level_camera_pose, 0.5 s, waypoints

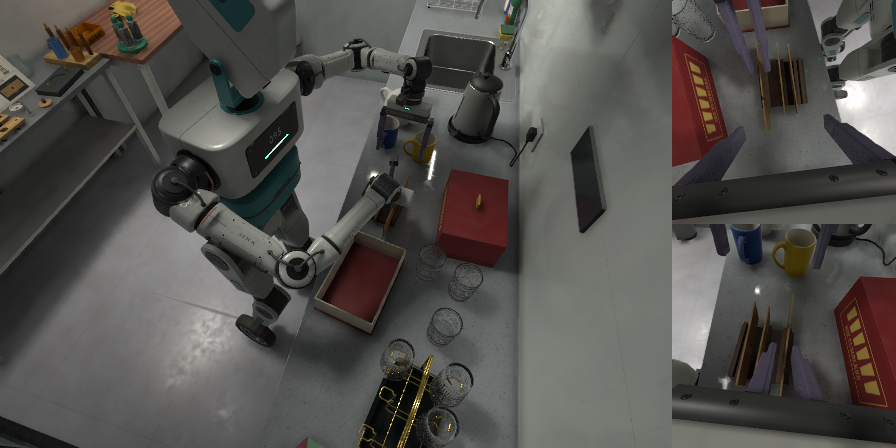R 178 891 743, 25 79 56, 91 1 -41, 25. L 196 825 880, -10 97 -24, -92 0 40, 128. Base. Camera 1000, -1 81 58, 100 1 0
R545723436525579556591501459025 L549706470490597476408500540128 B500500500

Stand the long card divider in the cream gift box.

R545734436525580555591501458025
